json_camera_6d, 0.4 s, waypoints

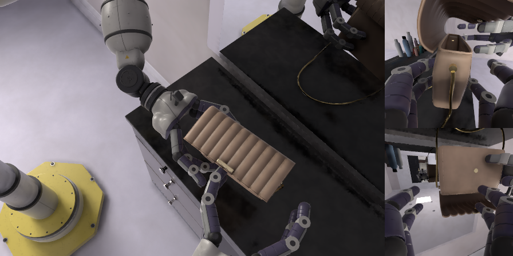R 156 158 733, 48 -76 45, -88 -42 23, 169, tips 29 -98 235, 29 97 235, -29 98 235, -29 -97 235. L 92 62 879, 79 59 -14, -60 71 -36, 133, tips 29 121 227, 29 -37 232, -29 -47 232, -29 46 235. Camera 1018, 0 -46 -89
{"right": {"position": [0.156, 0.158, 0.733], "rotation": [-0.018, 0.505, 0.863, -0.880, -0.418, 0.227], "gripper": 0.169, "thumb": [0.029, -0.098, 0.235], "index": [0.029, 0.097, 0.235], "middle": [-0.029, 0.098, 0.235], "ring": [-0.029, -0.097, 0.235]}, "left": {"position": [0.092, 0.062, 0.879], "rotation": [0.113, -0.374, -0.921, -0.600, 0.713, -0.363], "gripper": 0.133, "thumb": [0.029, 0.121, 0.227], "index": [0.029, -0.037, 0.232], "middle": [-0.029, -0.047, 0.232], "ring": [-0.029, 0.046, 0.235]}}

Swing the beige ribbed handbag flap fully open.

{"right": {"position": [0.177, 0.108, 0.702], "rotation": [-0.014, 0.511, 0.859, -0.881, -0.413, 0.231], "gripper": 0.170, "thumb": [0.029, -0.098, 0.235], "index": [0.029, 0.097, 0.235], "middle": [-0.029, 0.098, 0.235], "ring": [-0.029, -0.097, 0.235]}, "left": {"position": [0.091, 0.062, 0.878], "rotation": [0.114, -0.377, -0.919, -0.590, 0.719, -0.368], "gripper": 0.118, "thumb": [0.029, 0.121, 0.227], "index": [0.029, -0.016, 0.225], "middle": [-0.029, -0.018, 0.225], "ring": [-0.029, -0.001, 0.219]}}
